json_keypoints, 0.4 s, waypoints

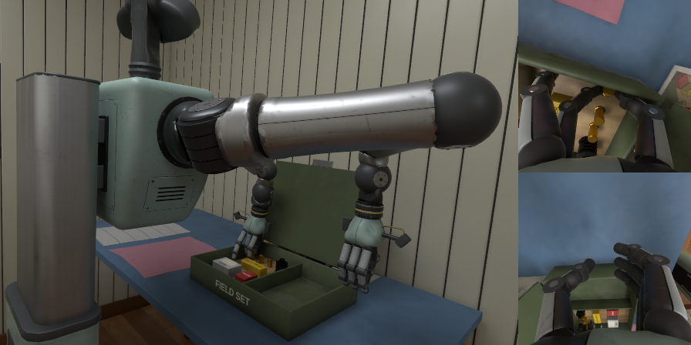R 412 -352 962, 1 1 -100, -100 0 -1, 28, tips 0 -24 145, 23 22 146, 0 22 146, -23 22 147. L 547 145 847, 0 16 -99, 97 23 3, 13, tips 0 22 145, 23 -73 147, 0 -8 147, -23 -31 147. Base. Camera -270 -690 1266, 70 71 -11, 71 -70 7
{"right": {"points": [411.4, -352.8, 1082.4, 436.0, -351.6, 962.5, 388.1, -351.8, 962.2], "thumb": [0.0, -23.8, 144.7], "index": [23.0, 21.9, 146.2], "middle": [0.0, 21.9, 146.4], "ring": [-23.0, 21.8, 146.7]}, "left": {"points": [547.6, 125.9, 965.0, 563.1, 148.4, 847.0, 531.1, 140.8, 846.0], "thumb": [0.0, 22.2, 145.3], "index": [23.0, -73.4, 146.8], "middle": [0.0, -8.4, 147.3], "ring": [-23.0, -30.9, 146.6]}, "base": [0.0, 0.0, 0.000]}

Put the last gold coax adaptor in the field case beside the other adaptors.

{"right": {"points": [411.4, -352.8, 1082.3, 436.3, -351.7, 962.5, 387.8, -351.9, 962.2], "thumb": [0.0, -23.8, 144.6], "index": [23.0, 22.0, 146.1], "middle": [0.0, 22.0, 146.3], "ring": [-23.0, 21.9, 146.7]}, "left": {"points": [547.8, 118.3, 966.6, 555.4, 146.3, 849.7, 535.9, 141.9, 849.1], "thumb": [0.0, 16.2, 143.3], "index": [23.0, -73.2, 146.8], "middle": [0.0, -4.4, 145.3], "ring": [-23.0, -31.1, 146.6]}, "base": [0.2, 0.0, 0.000]}
